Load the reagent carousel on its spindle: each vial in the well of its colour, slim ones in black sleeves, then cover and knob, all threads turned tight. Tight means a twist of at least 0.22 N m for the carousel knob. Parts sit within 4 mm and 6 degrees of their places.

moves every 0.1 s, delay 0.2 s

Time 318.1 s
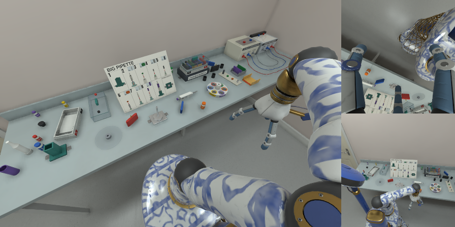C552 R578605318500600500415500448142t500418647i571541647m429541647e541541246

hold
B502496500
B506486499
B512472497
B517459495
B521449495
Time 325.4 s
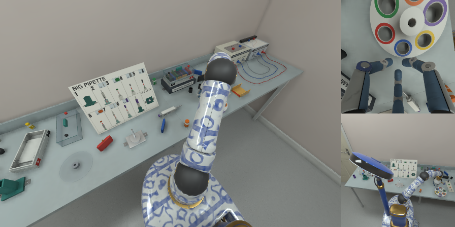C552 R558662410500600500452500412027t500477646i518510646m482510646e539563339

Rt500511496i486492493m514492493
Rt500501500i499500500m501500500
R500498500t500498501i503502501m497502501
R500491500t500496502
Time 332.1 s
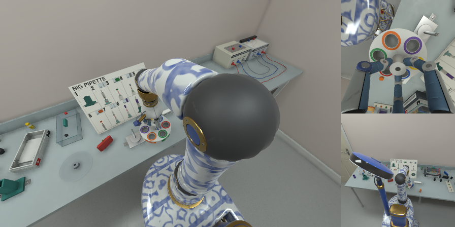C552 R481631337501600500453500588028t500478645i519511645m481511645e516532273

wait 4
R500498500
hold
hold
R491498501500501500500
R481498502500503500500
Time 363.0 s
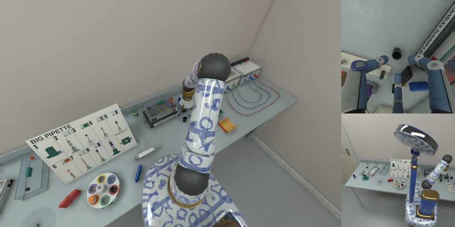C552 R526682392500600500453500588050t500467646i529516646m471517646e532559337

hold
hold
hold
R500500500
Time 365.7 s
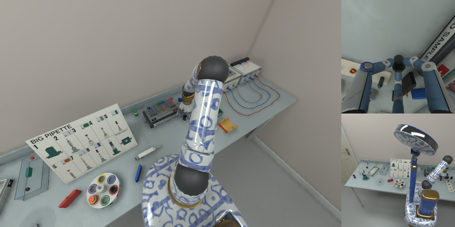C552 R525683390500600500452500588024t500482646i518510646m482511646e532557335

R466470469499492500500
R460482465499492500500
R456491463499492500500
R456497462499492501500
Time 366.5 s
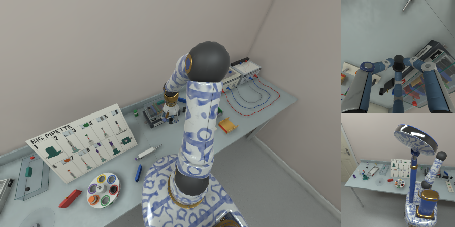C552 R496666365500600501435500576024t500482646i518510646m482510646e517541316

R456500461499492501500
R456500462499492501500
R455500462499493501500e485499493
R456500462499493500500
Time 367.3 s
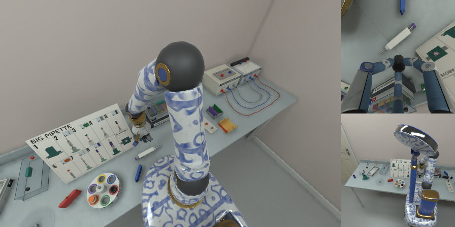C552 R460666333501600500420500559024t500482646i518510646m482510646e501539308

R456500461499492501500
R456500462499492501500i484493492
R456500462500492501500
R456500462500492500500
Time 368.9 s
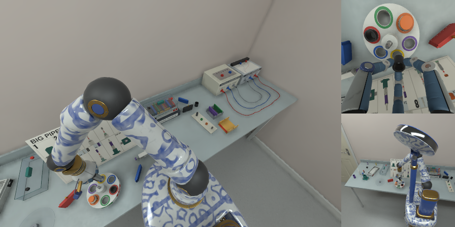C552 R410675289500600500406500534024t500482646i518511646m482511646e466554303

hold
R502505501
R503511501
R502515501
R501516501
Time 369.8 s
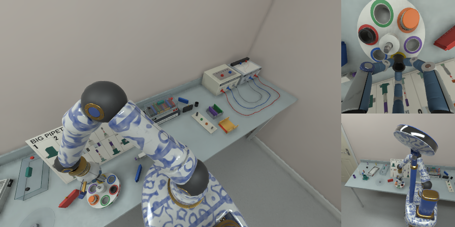C552 R411682289500600500406500534024t500481646i518510645m483511646e461558304

hold
hold
R500500500
hold
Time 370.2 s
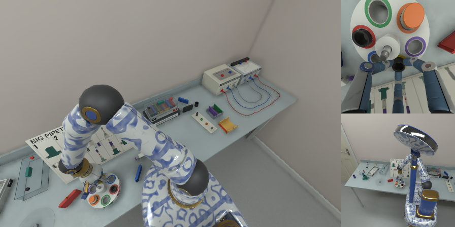C552 R411686290500600500406500534024t500481646i518510645m483511646e460560304

Rt500509496i488495495m512493494
R500499500t500503499i496498499m504498499
R500498500t500499500i501500500m499500500
Rt500499500i501500500m499501500
Rt500498500i501501500m499501500
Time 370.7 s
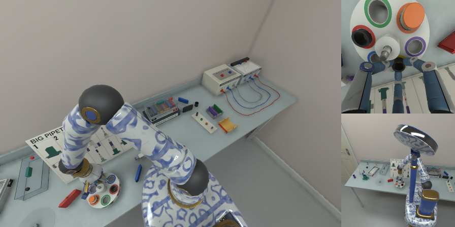C552 R411686290500600500406500534026t500480646i519511646m482511646e460559304

Rt500498500i501501500m498501500
Rt500493500i505503500m495503500
Ri505503500
R500498500t500495500i503502500
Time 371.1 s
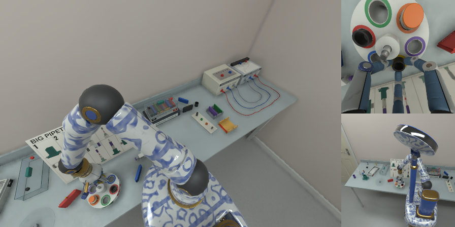C552 R411686290500600500406500534031t500478647i521512646m480512646e460559304

R501490500
R503480501t500497500i502502500m497501500
R511470508t500496500i504503500m496502500
R521467517499501500500t500496500
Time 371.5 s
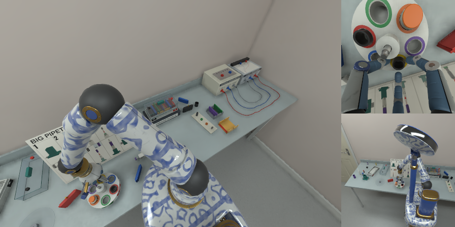C552 R411683289500600500406500534041t500471647i525514646m476515646e463557303

R533477526499504500500i502501500
R542489533500505499500
R546497536500506499500
R546499537500506499500e532488511
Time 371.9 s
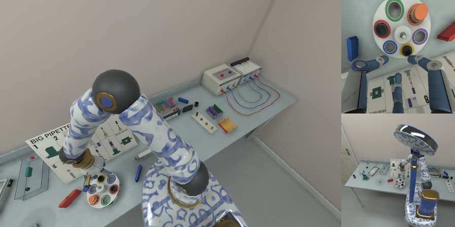C552 R421672297499600500407499537049t500467647i528517646m472517646e477547306

R546500538500506499500
R546500538500506499500
R546500538500506499500
R546500539500506499500
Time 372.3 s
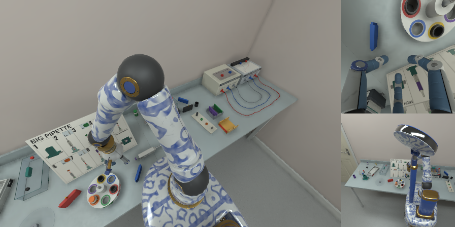C552 R440672313500600500411500545050t500467647i528516646m472517646e490543309

R545500539500506500500
R544500539501506500500
R544500539501506499500
R544499541501506499500
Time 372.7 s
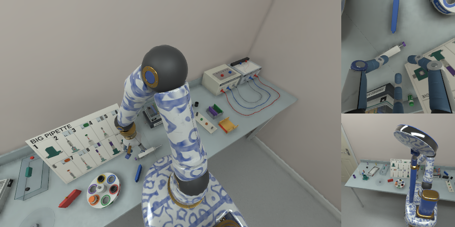C552 R459672328499600499415500553050t500467647i528516646m472517646e501541312

R544499541500506499500
R544500541500506499500
R543500541500506499500e524505514
R542500542501506499500e524506514
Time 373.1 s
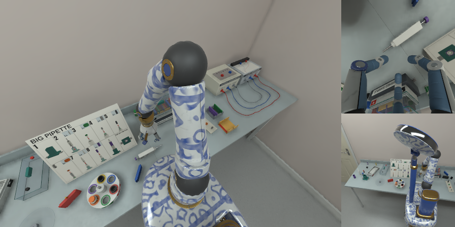C552 R477672345499600499420500560050t500467647i528516646m472517646e511541316

R542499542501506499500
R541499541501506499500
R541499542501506499500
R541500543500506500500
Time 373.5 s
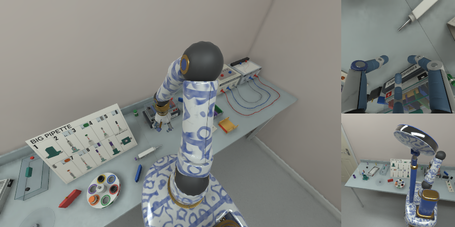C552 R494672362500600499425500566050t500467647i528516646m472517646e521544322

R540500543500506500500
R540500543501506499500
R539500543501506499500
R539500544501506499500
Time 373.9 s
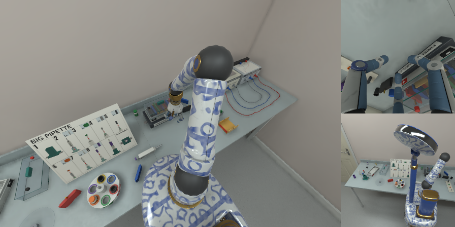C552 R511672380499600499431500572050t500467647i528516646m472517646e530551329

R538500544501506500500e520523519
R537500544501506500500
R538499545501506499500
R537499545501506499500
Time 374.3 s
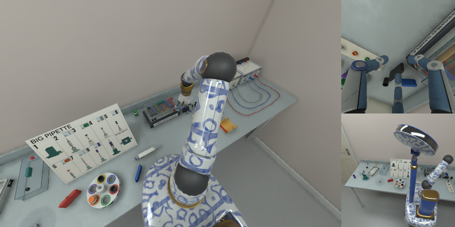C552 R527672398499600499438500578050t500467647i528516646m472517646e538560337

R536500545501505499500
R535503545501505500500
R530510540501505500500
R524518533501504499500
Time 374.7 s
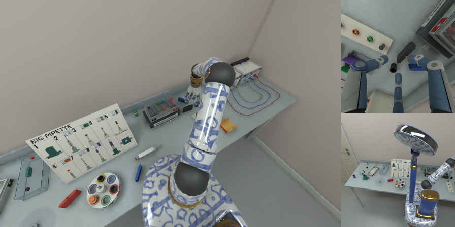C552 R543672417500600499444501583050t500467647i528516646m472517646e543575346

R514522521501502499500
R506522510501501499500
R501516504
R499509501
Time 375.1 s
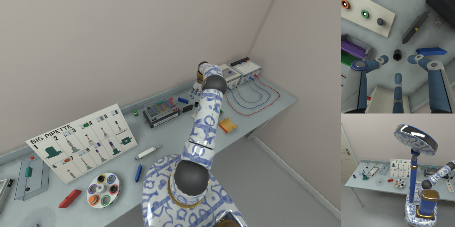C552 R552680428499600499448501585050t500467647i528516646m472517646e544590353

R499504500
hold
R500501500
hold
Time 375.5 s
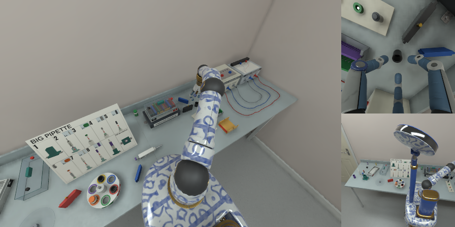C552 R552683429500600500448500586050t500467647i528516646m472517646e543591353

hold
R500500500
R500505500t500505500i496498500m504497500
R501511500
R501516500t500505500i496498500
R501518500t500503499i496497499m504498499
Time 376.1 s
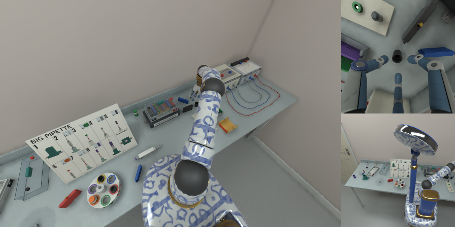C552 R552685429500600500448500586045t500470647i527516646m474515646e544593354

R501516500t500501500i499499500m501499500
R500511500t500503499i496498499m504498499
R500505500t500501501i499500501m501500501
R500503500t500504501i497498501m503498501
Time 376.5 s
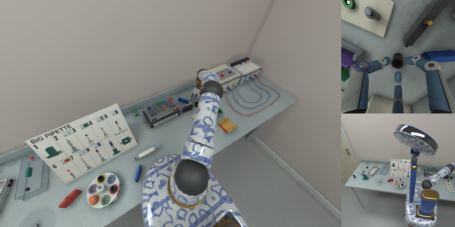C552 R552692429500600500448500586038t500473646i523513646m477513646e544597355

Rt500504501i497498501m503498501
R500501500t500505500i496497500m505497500
Rt500502499i498499499m502499499
Rt500507497i492495496m508496496
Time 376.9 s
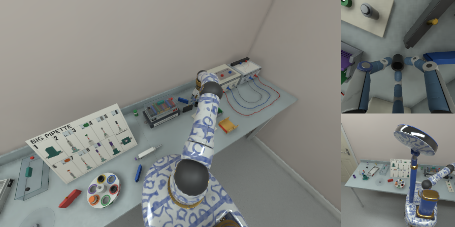C552 R552693429500600500448500586030t500478647i520512647m480511647e544597355

Rt500511495i486492493m513492493
Rt500514494i483490491m516491491
R500498500
R500491500m515492493
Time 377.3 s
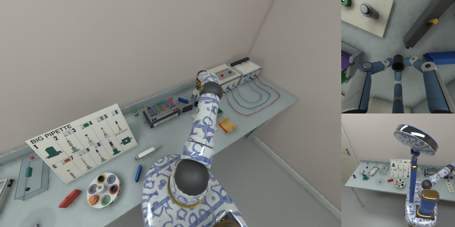C552 R552693429500600500448500586025t500480646i518511646m483510646e544597355

R500482499
R500468499
R499456499500499500500
R493450494500498500500
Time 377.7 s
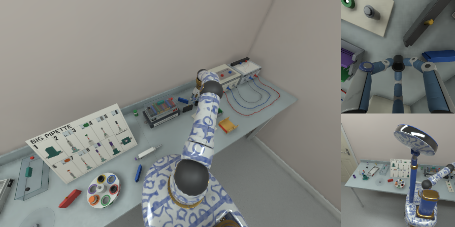C552 R552688429500600500448500586024t500480646i518511646m483510646e544593354

R486451486500498500500e500460483
R477459476499497500500e497455478
R470470468499497501500
R463481464499497501500
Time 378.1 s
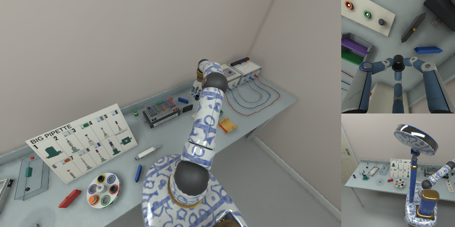C552 R548668425501600501446500584024t500480646i518511646m483510646e543576347

R461490461499497500500
R460496459499497500500
R460499459500497501500
R459500459500497501500
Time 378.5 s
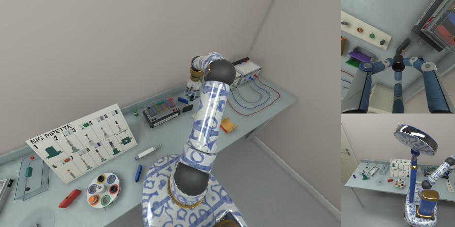C552 R534661410501600500442500582024t500480646i518511646m483510646e537559336

R459501460499497501500
R459500460499497500500
R460500460499496500500e485483481
R460500460499496500500e486485482
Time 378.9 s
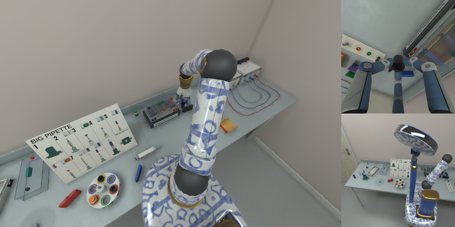C552 R517661393500600501439500579024t500480646i518511646m483510646e530549327

R459500460499497501500
R459500460499497501500i485489492
R460500460499497501500
R460500460499497501500
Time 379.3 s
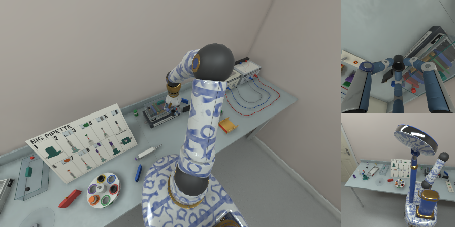C552 R500661377500600501435500576024t500480646i518511646m483510646e523543320

R459500460499497500500
R460500459499497500500
R460500460500497501500
R460499460500497501500
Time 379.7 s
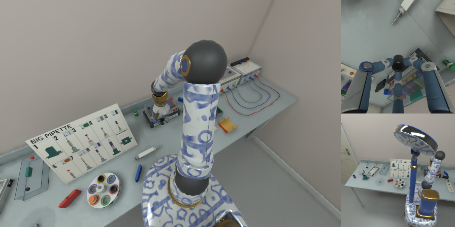C552 R484661360501600500432500573024t500480646i518510646m483510646e515539313

R460500460499497501500
R460500460499497501500
R460500460499497500500
R460499460499496500500
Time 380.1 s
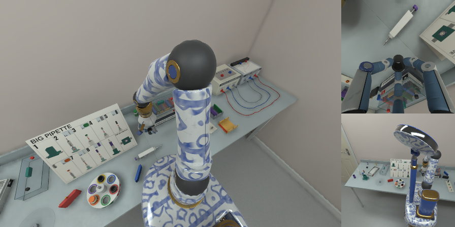C552 R467661343500600500429500570024t500480646i518510646m483510646e508538307

R459500459499496501500m513491493
R460500460500497501500e483503499
R460500460500497501500
R460500460499497501500
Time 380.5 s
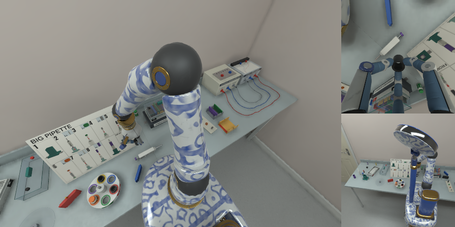C552 R451661326500600500426500567024t500480646i518510646m483510646e500538305

R460500459499497501500
R460500460499497501500
R459500459500497501500
R460500460500497500500
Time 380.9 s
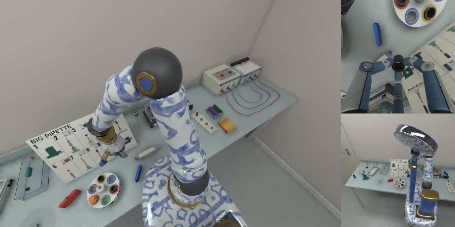C552 R434661310500600500423500564024t500480646i518510646m483510646e490541305

R460500460500497500500
R461504460499497501500
R462508461499497501500
R467515466500497501500
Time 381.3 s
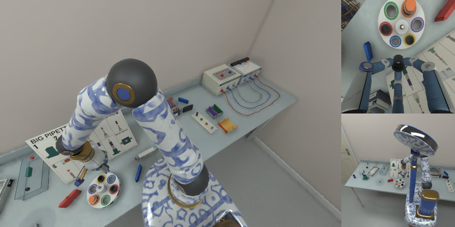C552 R418661293501600500420501560024t500480646i518510646m483510646e476546302

R472520472500498501500
R482522482e476519498
R491521491
R497515498
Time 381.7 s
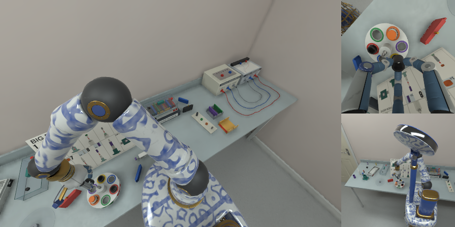C552 R405668280501600500418501558024t500480646i518510646m483510646e463555300

R499509500
R501505500
hold
hold
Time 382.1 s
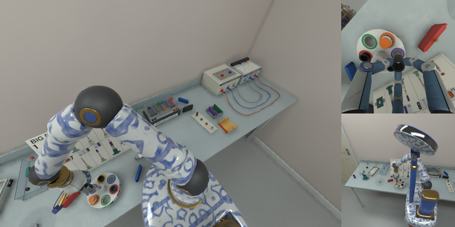C552 R403674278500600500418500557024t500480646i518510646m483510646e460558300

hold
hold
R500506500
R500511499
R500515499
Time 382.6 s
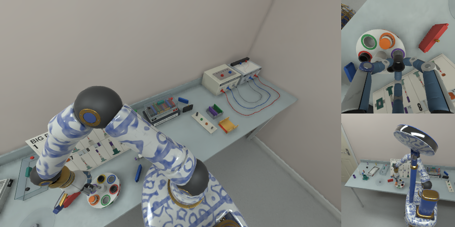C552 R403675278500600500418500558024t500480646i518510646m483510646e460558300

R500516500
R501516500
R500514500
R500512500
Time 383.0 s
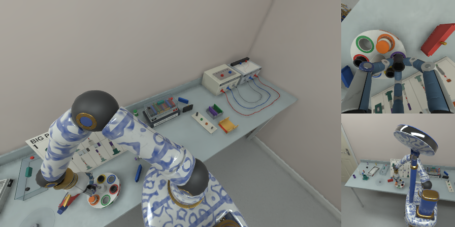C552 R404682278500600500418500558024t500480646i518510646m483510646e457561300

R500510500
hold
Ri484490491
hold
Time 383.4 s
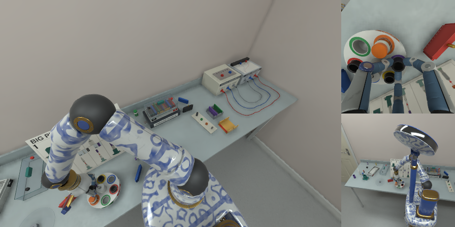C552 R404686278500600500418500558024t500480646i518510646m483510646e455563299

R500500500
Rt500510496i488492494m510493495
R500499500t500503499i496497499m504498499
Rt500499500i501500500m500501500
Rt500499500i501501500m499501500
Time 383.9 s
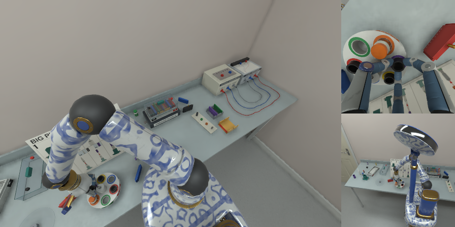C552 R403686278500600500418500558025t500479646i518510646m482510646e455563299

Rt500499499i501501499m499501499
Rt500498499i502501499m498501499
Rt500494500i505503500m495503500
Rm495503501
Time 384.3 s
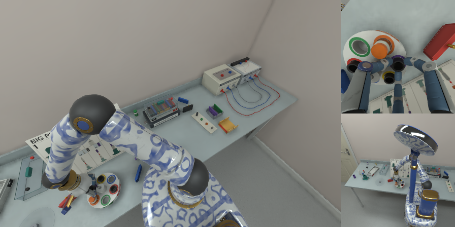C552 R403686278500600500418500558030t500477646i520512646m481511646e455563299

Rm496502501
R500498500t500498500
R501491500
R501482500t500498500i502501500m497502500
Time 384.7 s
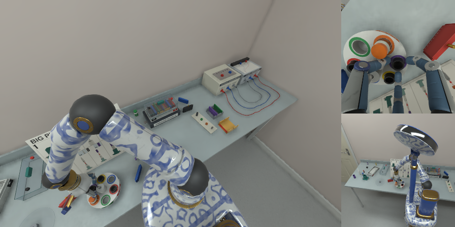C552 R403685278500600500418500558040t500472646i524514646m476514647e455563299

R500467500
R500455501m498501500
R501446502500502500500
R502443505500504500500e529476501
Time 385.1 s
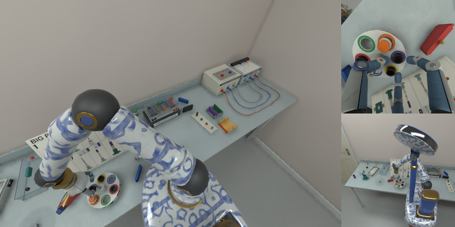C552 R403673278500600500418500557045t500470646i526515646m474515647e461556299

R503442510500504500500
R504444515500504499500
R506447522500504499500
R507449528500504499500
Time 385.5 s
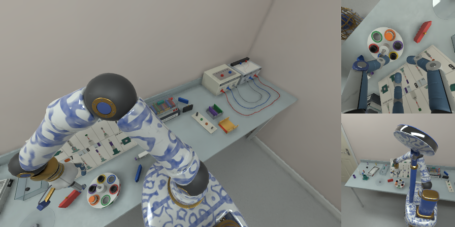C552 R404650282499600500421499562045t500470646i526515646m473515647e474547299

R509454536500504499500
R509459541500504499500
R510465546500505500500
R512471549500505499500
